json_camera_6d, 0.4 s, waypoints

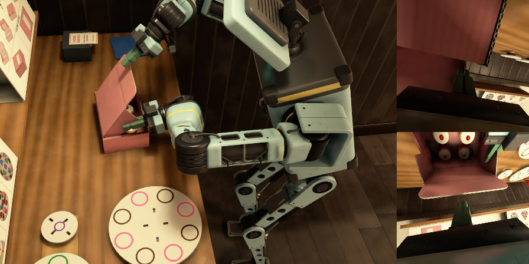R -233 -223 1402, -72 66 21, 47 69 -55, 0. L -240 -20 1443, -96 29 -6, 26 73 -63, 2. Base. Camera 2092, 7 -66 -74
{"right": {"position": [-0.233, -0.223, 1.402], "rotation": [0.512, 0.291, 0.808, 0.475, 0.688, -0.549], "gripper": 0.000}, "left": {"position": [-0.240, -0.020, 1.443], "rotation": [0.134, 0.616, 0.777, 0.264, 0.733, -0.627], "gripper": 0.002}, "base": [0.000, 0.000, 0.000]}

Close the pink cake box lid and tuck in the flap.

{"right": {"position": [-0.250, -0.214, 1.395], "rotation": [0.533, 0.267, 0.803, 0.486, 0.680, -0.549], "gripper": 0.000}, "left": {"position": [-0.240, -0.018, 1.444], "rotation": [0.147, 0.610, 0.778, 0.267, 0.733, -0.625], "gripper": 0.000}, "base": [0.000, 0.000, 0.000]}
